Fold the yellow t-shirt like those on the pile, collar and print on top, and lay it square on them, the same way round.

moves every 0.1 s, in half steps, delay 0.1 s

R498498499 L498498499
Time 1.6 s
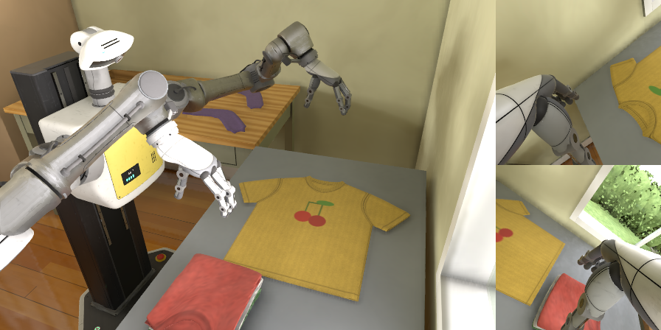C532 R471618410500600500590500456104t509490633i525612635m507613635r489613631e399588352 L555622527500600500410500544103t509510633i525388635m506387635r489387631e505621607

R498496499 L498496499
R498488501e502490501 L498486499e503490497
R498474501e502476501 L498474501e501476498
R496462501e502466499 L496460501e501464498
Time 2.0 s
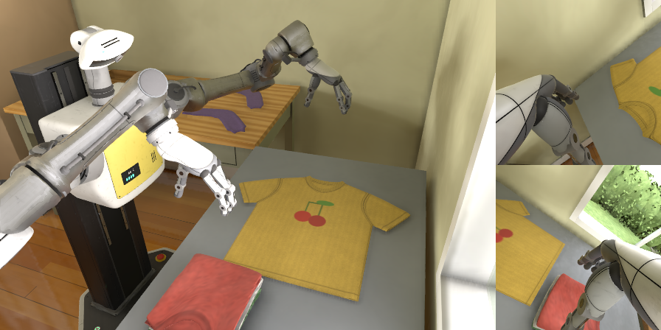C532 R471617410500600500590500456104t509490633i525612635m507613635r489613631e399587353 L555621527500600500410500544103t509510633i525388635m506387635r489387631e506621607

R496452499e502458499 L496452501e503458497
R498444499e502452501 L498442499e504450495
R498446499e502454501 L498446499e504452495
R498452499e502456501 L498450499e503456497
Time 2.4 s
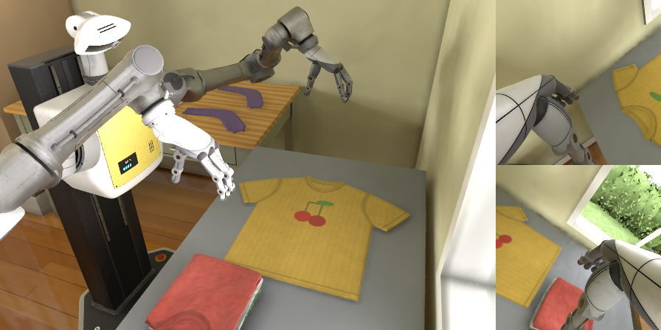C532 R471606410500600500590500456104t509490633i525612635m507613635r489613631e399578353 L555610527500600500410500544103t509510633i525388635m506387635r489387631e506612607

R498456499e502458501 L498454499e503458497
R498454501e502460501 L498454501e503460497
R498460501e502464501 L498460501e503464497
R498464501e502466499 L498462501e503466497
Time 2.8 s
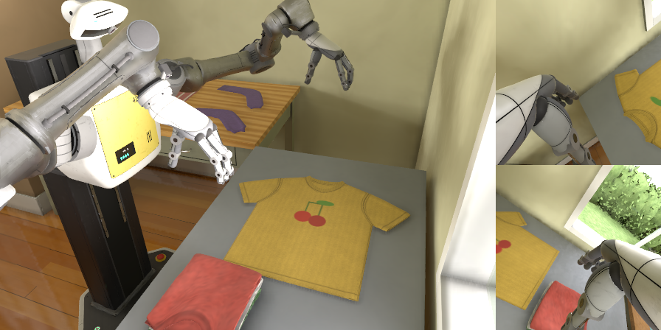C532 R471598410500600500590500456104t509490633i525612635m507613635r489613631e399569353 L555602527500600500410500544103t509510633i525388635m506387635r489387631e506602607

R498460499e502464499 L498460499e503462497
R498458499e502462499 L496458499e503462497
R496458499e502462499 L496458499e503460497
R496456501e501458498 L496454499e502458499
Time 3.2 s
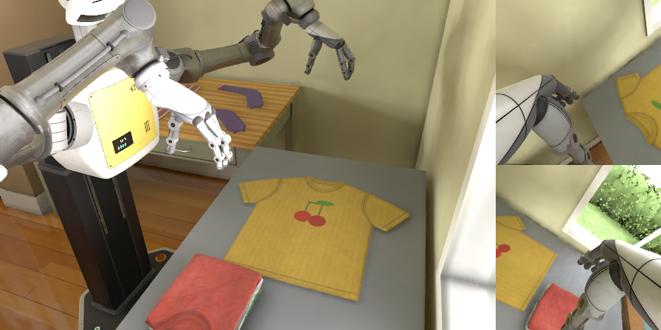C532 R471589410500600500590500456104t509490633i525612635m507613635r489613631e399561353 L555593527500600500410500544103t509510633i525388635m506387635r489387631e506594607

R498454501e500456500 L498452499e503456497
R498458499e502462501 L498458501e503462497
R498462499e502466499 L498462501e503464497
R498460499e502464499 L498460499e501464498
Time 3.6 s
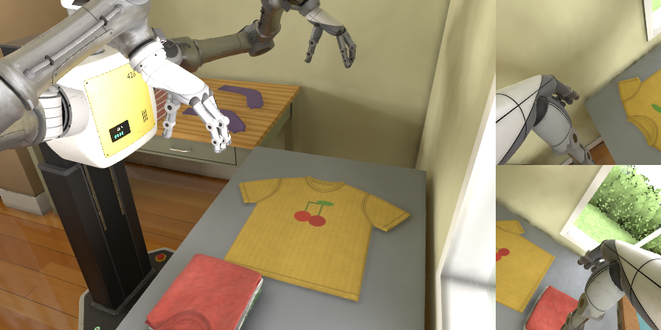C532 R471581410500600500590500456104t509490633i525612635m507613635r489613631e399552353 L555585527500600500410500544103t509510633i525388635m506387635r489387631e506585607

R496462501e501462498 L498460499e501462498
R496468501e501464498 L496468501e500466500
R498480499e501478498 L496480501e498480499
R498492499
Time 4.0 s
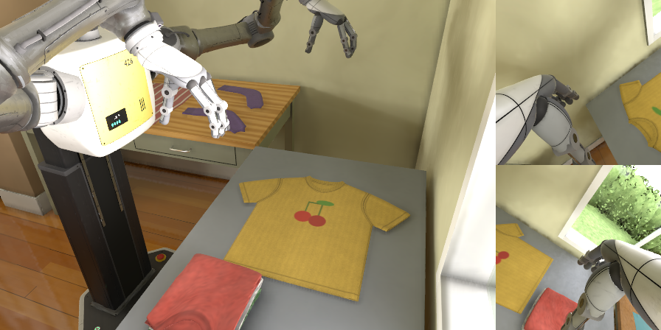C532 R471573410500600500590500456104t509490633i525612635m507613635r489613631e399544353 L555578527500600500410500544103t509510633i525388635m506387635r489387631e505577607

hold
hold
hold
hold
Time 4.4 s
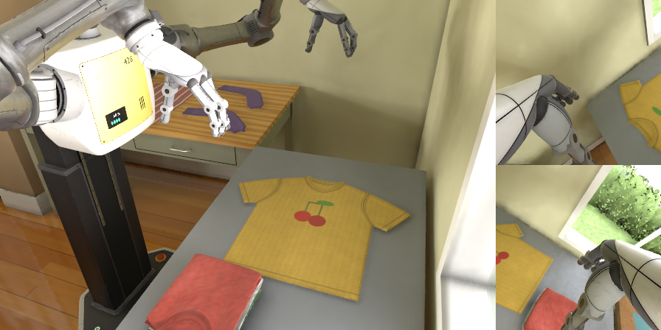C532 R471573410500600500590500456104t509490633i525612635m507613635r489613631e399543353 L556578527500600500410500544103t509510633i525388635m506387635r489387631e505577607

R498498499 L496498499
R502502499t500501500i500499500m500498500r500499500 L499500496t500499500i500502500m500502500r500502500
R511508499t500504501i500498501m500499500 L503508490t500496501i500502501m500501500
R521514498t500501500i500499500m500499500r500499500 L505514485t500498500m500501500r500501500
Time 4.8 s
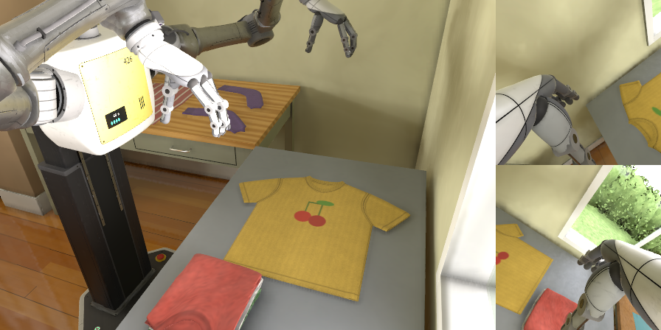C532 R472574410500600500590500456104t509491633i525611635m507612635r489613631e399543353 L556578527500600500410500544103t509509633i525389635m506388635r489388631e506577607

R535524496500498500500t500503500i500497500m500497500r500496500 L509526476500498500500t500497500i500503500m500504500r500503500
R545534495t500508501i500495501m500498500r500493500 L512534468t500493501i500505501m500502500r500506500
R556544494501498498500t500502500i500499500m500499500r500499500 L516544461500498500500t500499500i500501500r500501500
R563552492501498498500t500503500i500497500m500497500r500499500 L517550457t501497500i500502500m500503500r500502500
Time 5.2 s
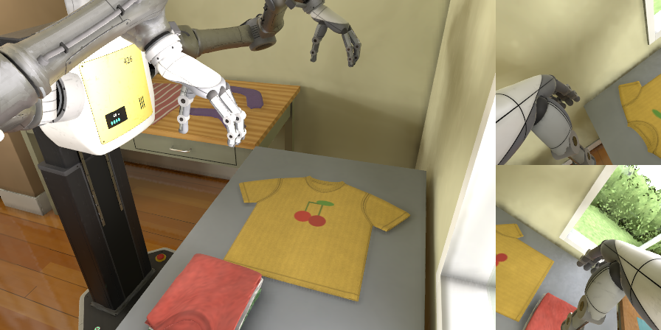C532 R480580409499600500590501457095t510497634i525607636m507610635r489607631e404546353 L558584521499600500410499543095t510504634i525393636m506391635r489393631e508580604

R565556492t500503500i500497500m500495500r500496500 L518558453501498498500t500497500i500503500m500505500r500504500
R565560492499498498500i500495500m500494500r500493500 L516560453499498498500t501495500i500505500m500506500r500507500
R563562492499496498500t501504500i500496500m500495500r500495500 L516562455498496499500t501496500i500507500m500505500
R561564491t501505500i500495500m500494500r500495500 L515562458t501495500i500504500m500506500r500505500
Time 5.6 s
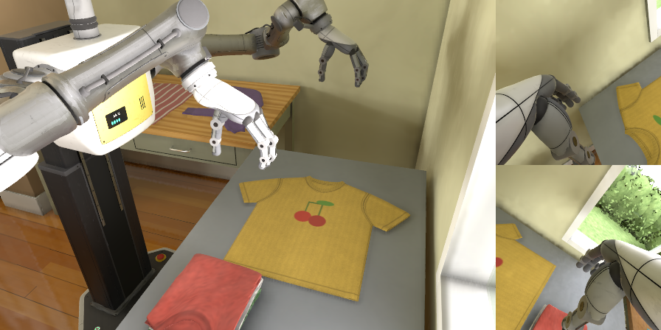C532 R494592407499600500591501458088t510500634i525603636m506604635r489603631e412554354 L562596512500600500409500542087t510500634i525397636m506396635r489397631e511587597

R559566493501498498500t501503500m500495500r500495500 L514564460i500505500m500505500r500505500
R557566492t501503500i500495500m500494500r500495500 L514564460501498498500t501495500i500504500m500506500r500505500
R555566492t501503500m500495500r500495500 L513564462i500507500m500505500r500505500
R553568491499498498500t501505500i500496500m500495500r500495500 L513564464t501495500i500504500m500505500r500505500
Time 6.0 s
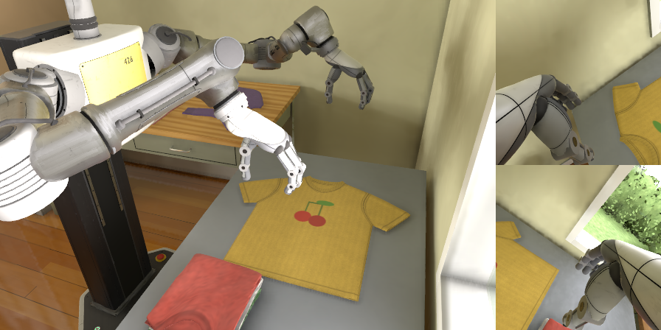C532 R507606405499600500591501460077t511504634i525597636m506597635r489597631e419562356 L566610503500600500408500540075t511495634i525404636m506403635r489403631e513595590

R548570492i500496500m500495500r500495500 L512566468m500505500r500505500
R547572491t501504500i500495500m500495500r500495500 L509566469t501496500i500503500m500505500r500505500
R543572490t501504500m500495500r500495500 L507566471t501496500m500505500r500505500
R540572491i500496500m500495500r500495500 L507568471498498499500t501496500m500505500r500505500
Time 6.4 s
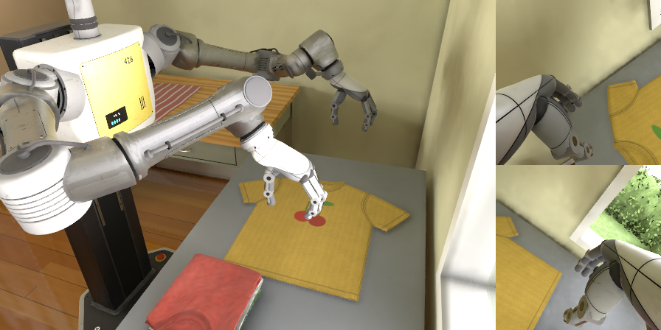C532 R517621403499600500592501461066t512509634i525592636m506591635r489591631e425571358 L568624497500600500408500540065t512490634i525408636m506409635r489409631e513604585

R538572491t501504500i500496500m500495500r500496500 L508568473t501496500i500503500m500505500r500504500
R536574490t501504500i500496500m500495500r500496500 L506568475t501496500i500504499m500505500r500504500
R535576490t501504500i500495500 L505570476t501496500
R532578491t501504500i500495500m500497500r500497500 L504572478501500498500t501496500i500505500m500503500r500503500
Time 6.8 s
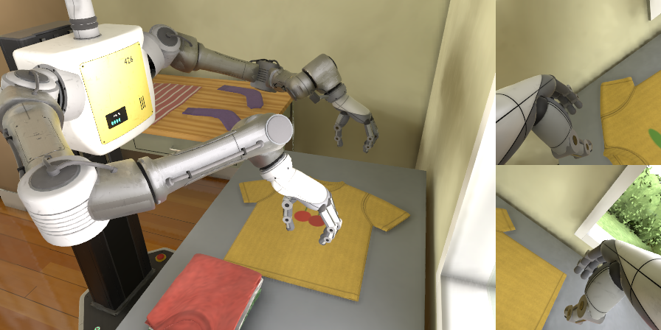C532 R526636401499600500592501461056t513514634i525587636m506585635r489586631e429579361 L570639491499600500408500539055t513485634i525413635m506415635r489415631e511612580

R528578492501500498500t501504500 L504570480t500497500i500502500m500501500
R523578492t500506500i500497500m500498500 L503570484t501489499i500507500m500504500
R521570494t500501500 L502562486t500499500i500502500m500501500
R514560494r500499500 L500552487t500496500i500503500m500502500e492520485
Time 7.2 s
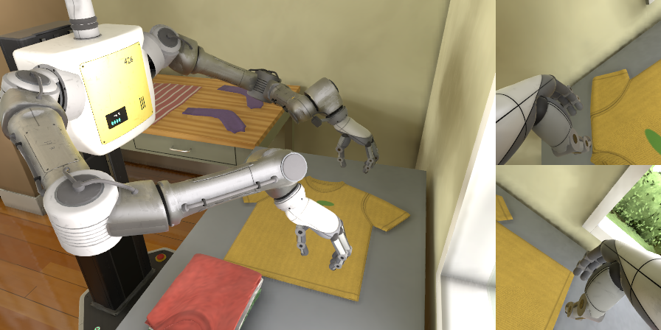C532 R532653399499600500592501461047t513519634i525583636m506583635r489583631e433588365 L571654487500600500408500539043t514478634i525418635m506419635r489417631e509619576

R510546495t500501500 L498538491t499504500i500499500m500499500
R505532497t500501500 L497526495
R502516499 L499516498
R500506500 L498506499
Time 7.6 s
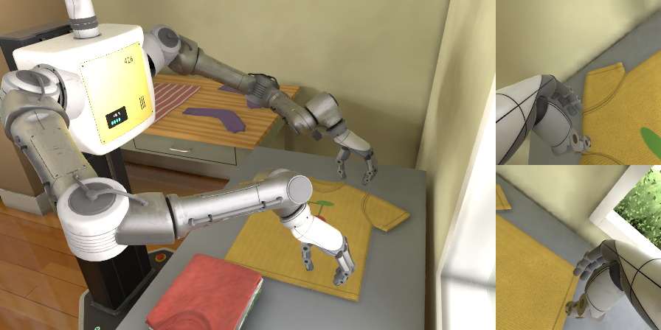C532 R534662398499600500592501461046t513519634i525582636m506582635r489583631e434593367 L571662485500600500408500539046t514480634i525418635m506418635r489417631e507623574

hold
hold
R498498499
hold
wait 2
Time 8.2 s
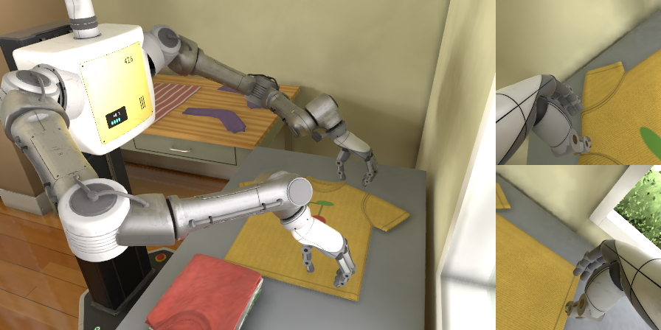C532 R534663398500600500592500461046t513519634i525582636m506582635r489583631e434594368 L571662485500600500408500539047t513481634i525418635m506418635r489417631e507623574

R498496501
R496494501 L498496501
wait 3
R498500499 L496500499
R498504501 L496502499
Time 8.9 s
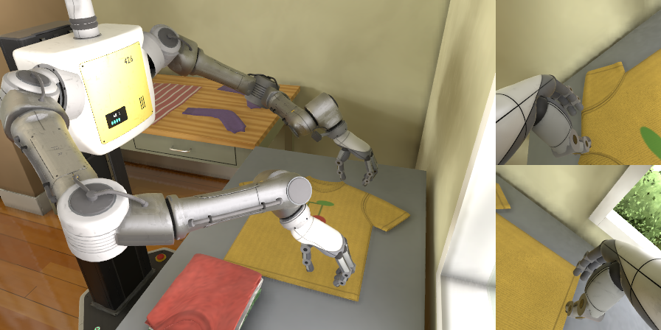C532 R534662398500600500592500461046t513519634i525582636m506582635r489583631e434594367 L571662485500600500408500539047t513481634i525418635m506418635r489417631e507623574

R498510501 L496508499
R499514502499500498500 L498514499
R500518500e498518506 L498518499
R499518502e500522508 L496518499
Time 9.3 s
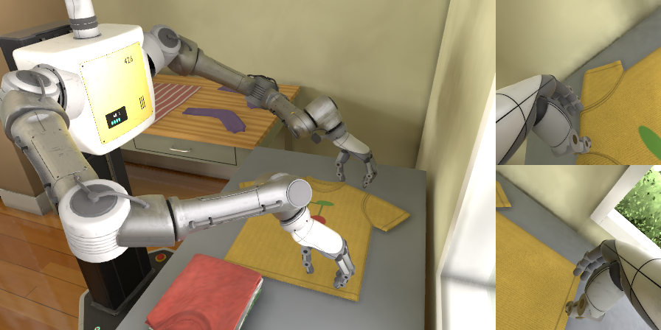C532 R534664398500600500592500461046t513519634i525582636m506582635r489583631e434595368 L571664485500600500408500539047t513481634i525418635m506418635r489417631e506624574

R499518502 L496516499
R499516502 L496516499
R498518501499500498500 L496516499499500498500
R498516499 L496516499
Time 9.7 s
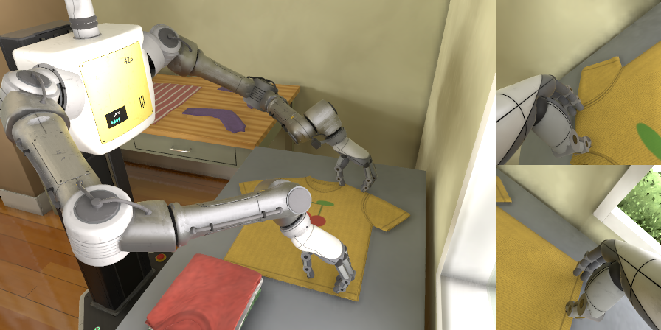C532 R535668399501600500592499461046t513519634i525582636m506582635r489583631e434598369 L571668485500600500408500539047t513481634i525418635m506418635r489417631e505626573

R498510499 L496512499
R498504499 L498506501
R498502501 L498502501
hold
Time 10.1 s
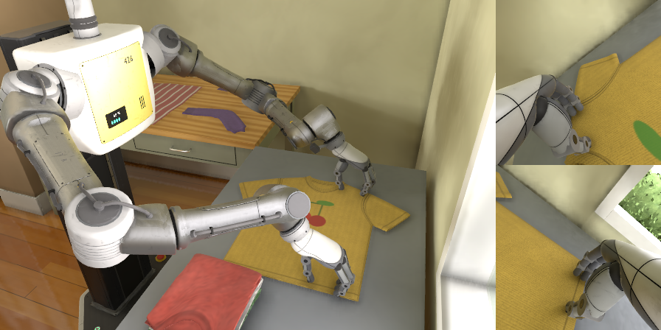C532 R535671398502600499592498461046t513519634i525582636m506582635r489583631e434599369 L571671485501600499408501539047t513481634i525418635m506418635r489417631e504628573

hold
hold
R500500500 L498500499
R498502499 L498502499
R498502501
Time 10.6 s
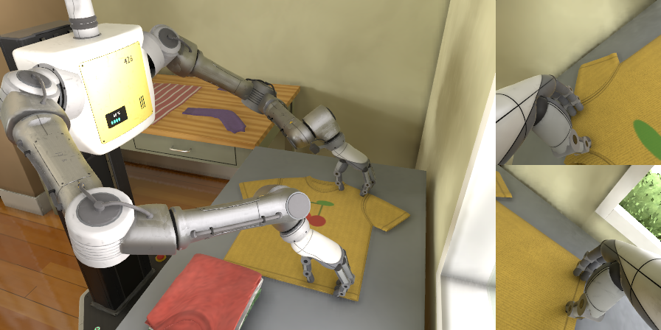C532 R535671398502600499592498461046t513519634i525582636m506582635r489583631e434600370 L571671485501600499408501539047t513481634i525418635m506418635r489417631e504628573

hold
Lt500500501
R498502499
hold
Rt500501500i500498500m500499500r500498500 Lt500498500i500501500m500501500r500501500
Rt500503500r500496500 Lt500496499r500504500
Rt501512498i500493498m500497499r500494500 L498502499t501487497i500506499m500504499r500506500
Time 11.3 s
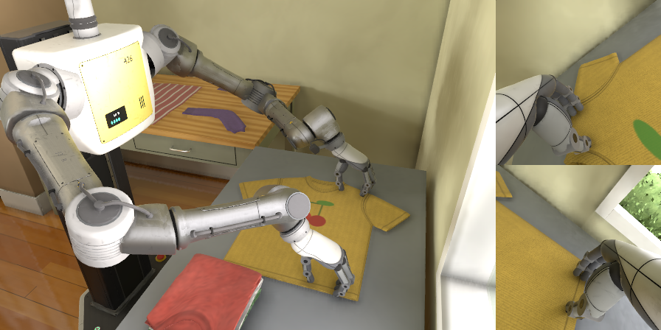C532 R535671398502600499592498461046t513519634i525581636m506582635r489582631e434600370 L571671485501600500408501539045t514480634i525418635m506419635r489417631e504628573

Rt502524495i499487497m500493498r500495500 Lt502476495i499513498m500507499
Rt503532491i499482496m500490498r500496500 Lt503469491i499518497m500509498r500504500
Rt501522493r500496500 L499500502t501478493i499514497m500508498r500504500
R498500501t499508498i500493499m500494500r500494500 Lt499492498i500507499m500506499r500506500
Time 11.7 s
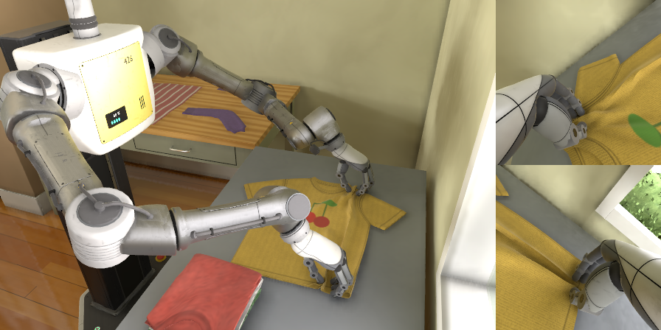C532 R535672398502600499592498461008t518545628i524566632m506573633r489575631e434600370 L571672484501600499408501539007t518454628i524433633m506427634r489424631e504628573

Rt497495503i500499501r500493500 Lt497502502i500501500m500503500
Rt497492504i500501501m500499501r500494500 Lt497510504i500497501m500499501r500501500
Rt497491504i500502502m500499501r500495500 Lt496518505i501492502m500496502r500497500
Rt498493503 Lt496520505i501491502m500495502r500496500
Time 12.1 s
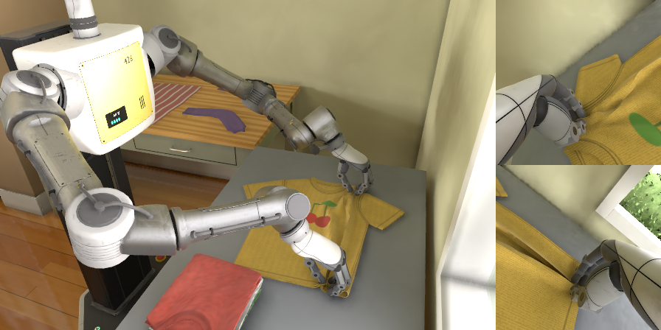C532 R535672399502600499592498461008t518542631i524564633m506570634r489568631e434600370 L571672485501600499408501539008t518456630i524434633m506430633r489428631e504628573

Rt498494502i501502501r500497500 Li501492502
Rm500499501 Lt498509502i501494502m500497501
Lt499503501i501498501m500500501r500502500
Rt499495501i500503501m500501501r500503500 Lt500497500r500503500
Rt499493501i500506501m500503500r500507500 Lt501491498i499503499m500502499r500506500
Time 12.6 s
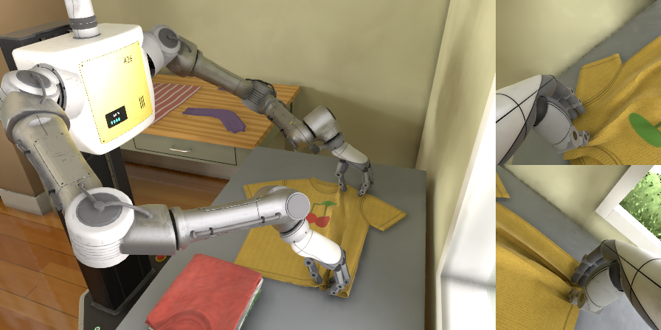C532 R535672399502600499592498461014t516537633i525566634m506569635r489564631e434600370 L571671485501600499408501539030t515472634i525426636m506425635r489425631e504628573

Rt499492501i500506501m500504500r500508500 Lt501489498i499505499m500503499
Rt499493502i500506501m500504501 Lt500493498i499504499
Rt499493502m500503501 Lt500497500i500502500m500501500
R498502499t500499500i500501500m500501500r500498500 Lt500494498i500504499m500502499r500501500
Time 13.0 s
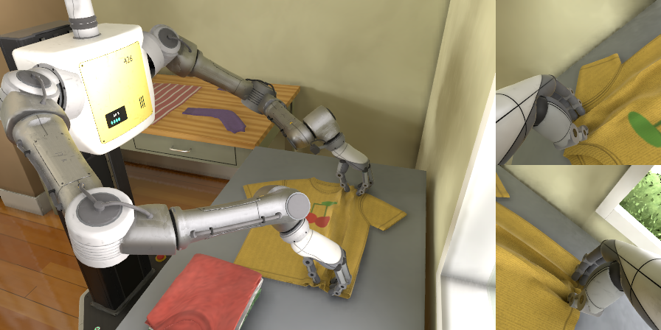C532 R535672399502600499592498461023t516532633i524571635m506572635r489572631e434600370 L571672485501600499408501539018t517463632i524429635m506428635r489431631e504628573

Rt500505499i500496499m500498499r500494500 Lt500489497i500506498m500504499
Rt501509498i500494499m500497499 Lt500491497r500502500
Rt501514497i500492498m500496499 Lt499496499i500503500
Rt501519494i499490497m500495499 Lt499494498i499505499m500503499r500502500
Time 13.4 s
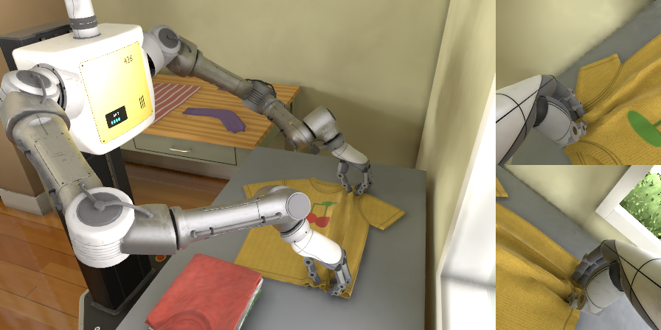C532 R535672399502600499592498461019t516535633i524569635m506571635r489568631e434600370 L571672485501600499408501539005t518454630i524434633m506432634r489432631e504628573

Rt502520492i499488496m500493498r500499500 Lt499493498
Rt501519492i499489496m500493498r500498500 Lt500486494i499509497m500506499r500502500
Rt501515493i499489496m500494498r500497500 Lt500486494i499510497
Rt501517493i498488496m500495499 Lt501484493i499511497m500505499r500502500
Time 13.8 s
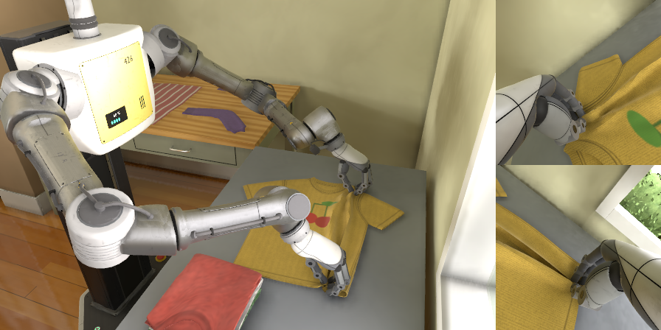C532 R535672398502600499592498461001t518548630i524563633m506566633r489566631e434600370 L571672485501600499408501539001t519452630i524436633m506434633r489434631e504628573

Rt501517492i498487496m500494499r500498500 Lt501484492i499512496m500505498r500502500
Rt501518491i498486495r500498500 Lt501483492i499514495m500506498r500503500
Rt501519491i498485495m500493498r500497500 Lt501483492i498514495
Rt501519491 Lt501482492m500506498
